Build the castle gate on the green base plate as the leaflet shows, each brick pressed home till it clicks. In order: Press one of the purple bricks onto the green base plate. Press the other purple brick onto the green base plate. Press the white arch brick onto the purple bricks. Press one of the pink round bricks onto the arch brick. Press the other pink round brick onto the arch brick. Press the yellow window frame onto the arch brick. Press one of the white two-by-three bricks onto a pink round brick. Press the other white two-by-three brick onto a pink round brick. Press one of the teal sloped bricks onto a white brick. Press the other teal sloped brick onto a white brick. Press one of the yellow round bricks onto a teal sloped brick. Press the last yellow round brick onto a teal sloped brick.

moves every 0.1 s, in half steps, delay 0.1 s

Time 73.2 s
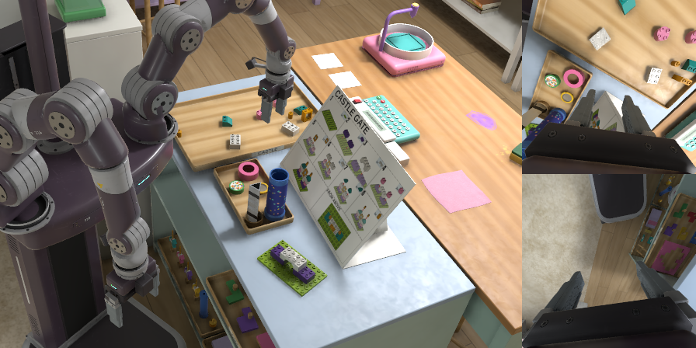C542 R459797460499600500561500579094e441673468 L533796633499600499569501572049e501685604

L484540599
L485542597
L483544594
L483546596
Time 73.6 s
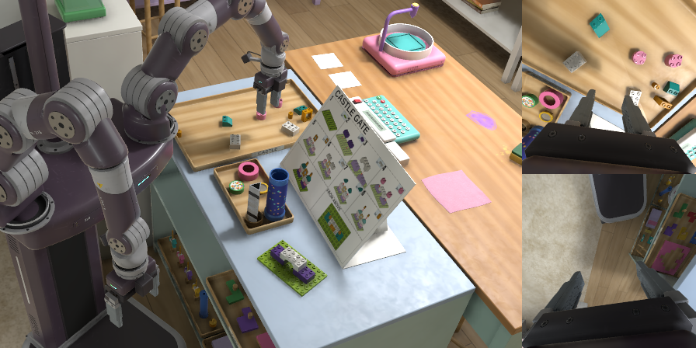C542 R459797460499600500561500579094e441673468 L530806654499600499569501573049e500698617

L484546592
L488540577
L491532557
L493522536
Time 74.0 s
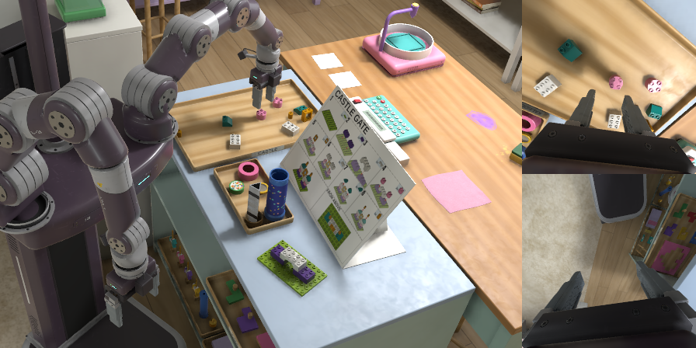C542 R459797461499600500561500579094e441673468 L528815671499600499569501573049e498712627

L494512521
L496504509
hold
hold
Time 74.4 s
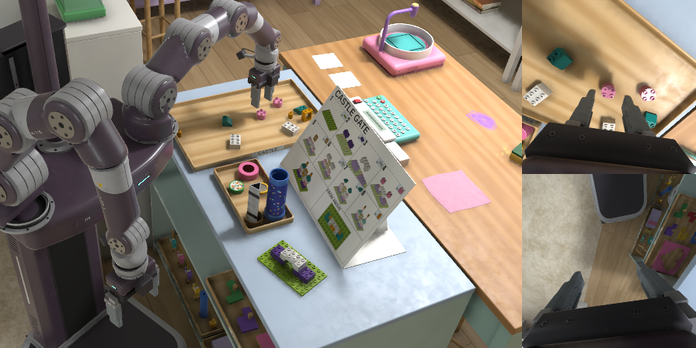C542 R459797460499600500561500579094e441673468 L527817673499600500569501573049e497715628

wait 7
L501498498
hold
hold
hold
L500510496
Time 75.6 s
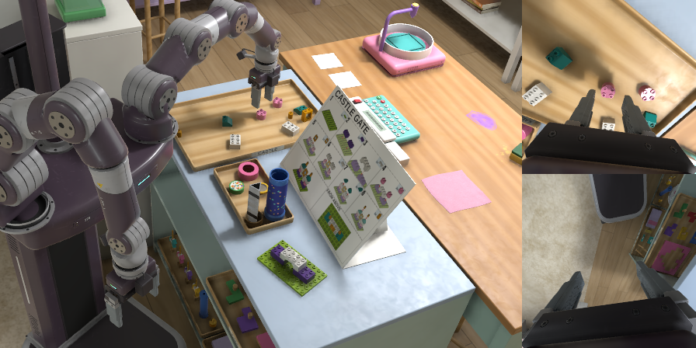C542 R459797460499600500561500579094e441673468 L527817673500600500569500573049e498715628

L500524496
L500534496
L501534498
L499532497
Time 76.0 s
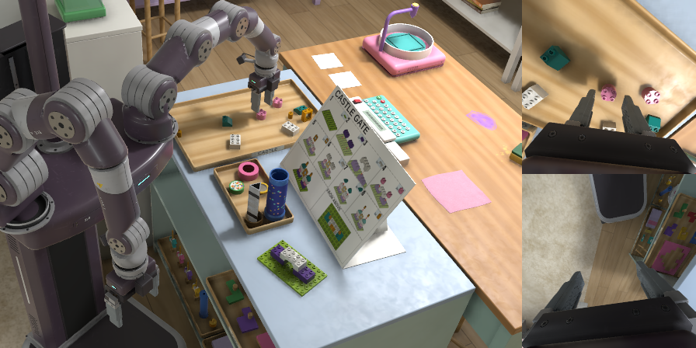C542 R459797460499600500561500579094e441673468 L528823673499600500569501573049e498721629

L498528499
L498518499
L499510497
hold
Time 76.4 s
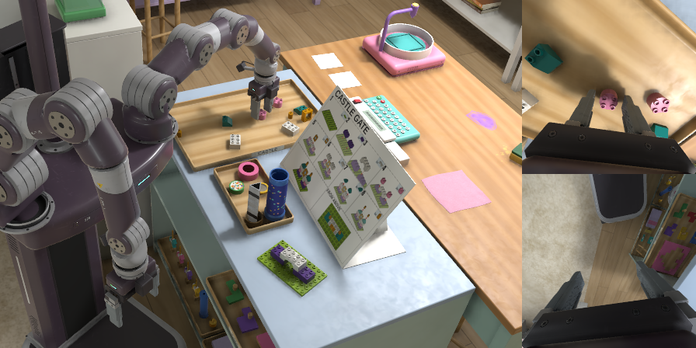C542 R459797460499600500561500579094e441673468 L528828673499600500569501573049e499725629

L498500499
L498498499500500500460
L498498499500500500460
L498498499500500500460
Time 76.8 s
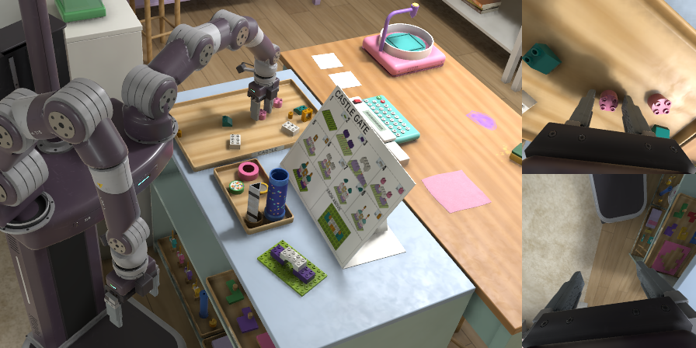C542 R459797460499600500561500579094e441673468 L528828673499600500569501573033e499725629

L499498497500500500490
L499498497500500500490
L498498499500500500490
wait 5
L499474497
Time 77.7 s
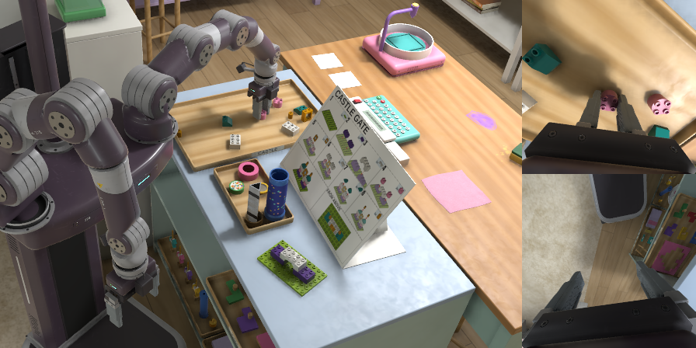C542 R459797460499600500561500579094e441673468 L527829673499600500569501573030e499725629

L500450496
L501428487
L502418473500500500500
L506426445
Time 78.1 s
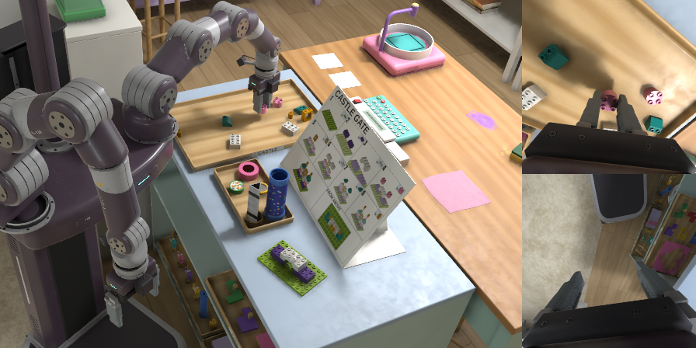C542 R459797460499600500561500579094e441673468 L528817671500600501569500573030e498712626

L513438420
L520448407
L524454402497502501500
L529458402
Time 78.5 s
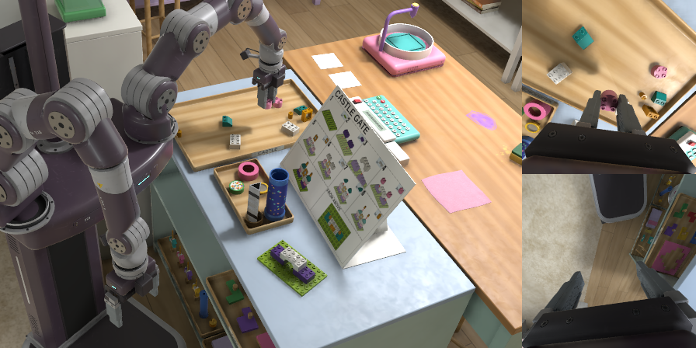C542 R459797460499600500561500579094e441673468 L531804654500600501569499573030e500695615

L532458403
L537460403498502499500
L539464402
L541466404
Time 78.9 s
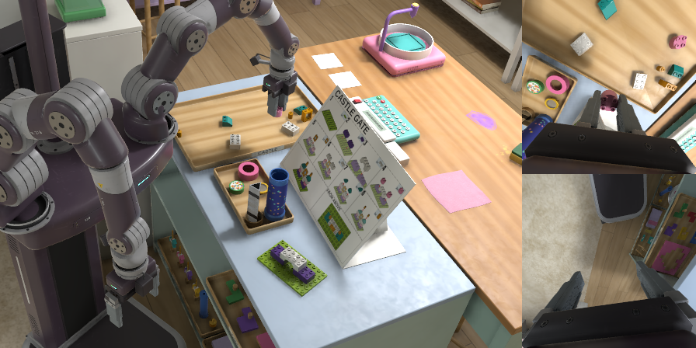C542 R459797460499600500561500579094e441673468 L539796633500600501570499572030e504685601

L544468406
L547470404498502499500
L546472402
L543474403
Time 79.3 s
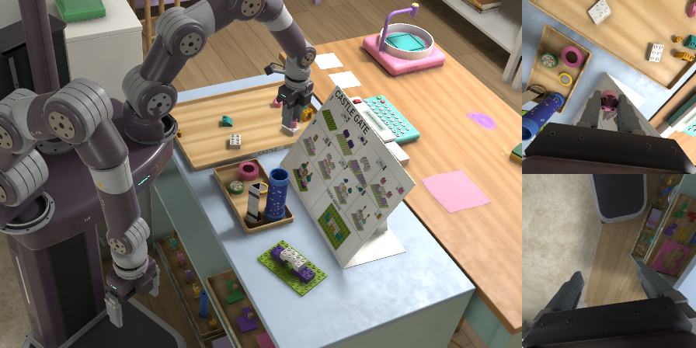C542 R459797460499600500561500579094e441673468 L549789613500600501571499571030e507680588

L541476402
L540478400498502499500
L535482396
L525486394
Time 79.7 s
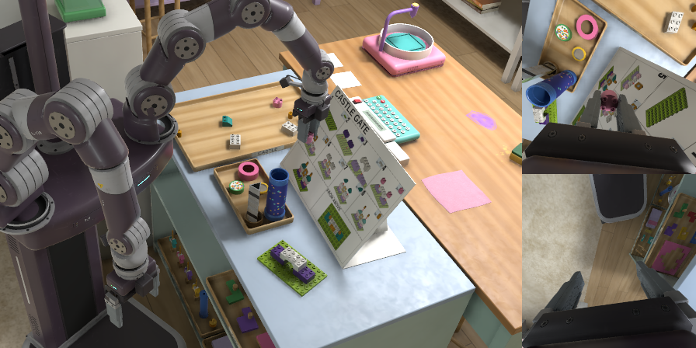C542 R459797460499600500561500579094e441673468 L558785591500600501571499570030e510679576

L515490392
L503494392496502500500
L490500391
L476508395498502499500
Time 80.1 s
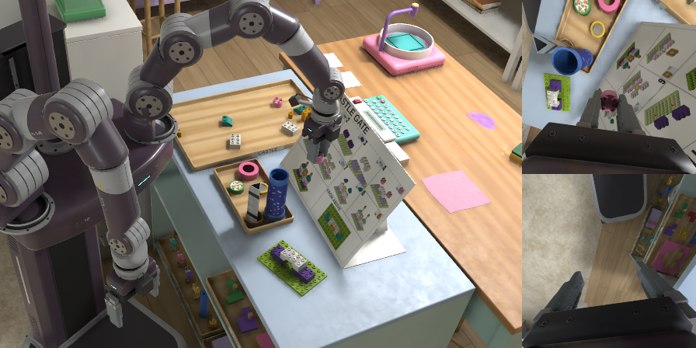C542 R459797460499600500561500579094e441673468 L561784568499600501572500570030e511678564

L461516400
L453524405
L446532411
L443544419497502501500
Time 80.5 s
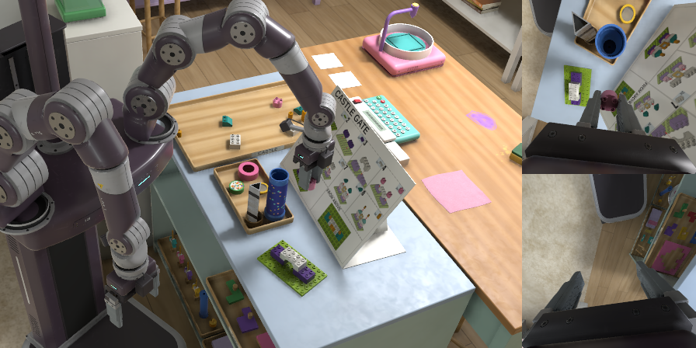C542 R459797460499600500561500579094e441673468 L553788547500600501572499569030e508677553

L444556427
L451572438
L460582453
L473582470
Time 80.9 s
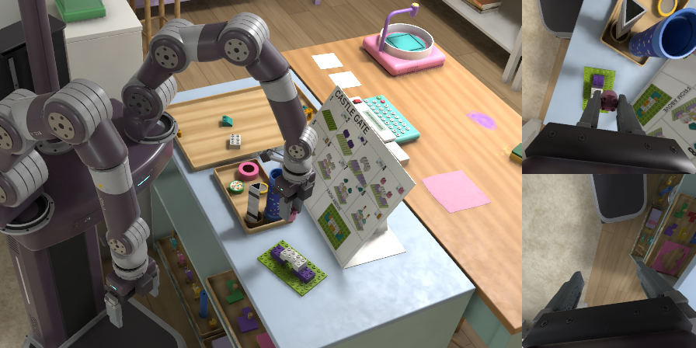C542 R459797460499600500561500579094e441673468 L542802532499600501573500569030e510685543

L484574485
L494558493
L497542497
L498526499
